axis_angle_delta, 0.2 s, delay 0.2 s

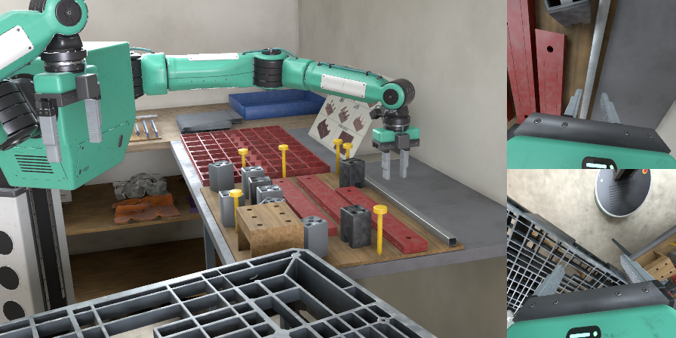R 327 -386 337, 0 0 -100, 0 100 0, 110. L 786 326 86, 0 0 -100, 86 51 0, 36. Base. Camera 888 -1210 576, -29 91 -29, 96 29 -4

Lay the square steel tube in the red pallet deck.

left position: -0.5 -0.1 -3.4
base: 0.0 0.0 0.0
